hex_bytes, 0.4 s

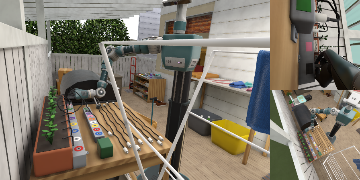R -430 366 1046, -92 39 2, -22 -47 -86, 0, tips 8 40 104, 18 60 108, 7 45 63, -10 43 56, -22 42 51. Base. Camera 421, 2 25 97, 100 -6 0

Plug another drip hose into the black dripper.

7BB8507F68DB80F4F7FFF800800800800800800800800800800800800800800800800800800
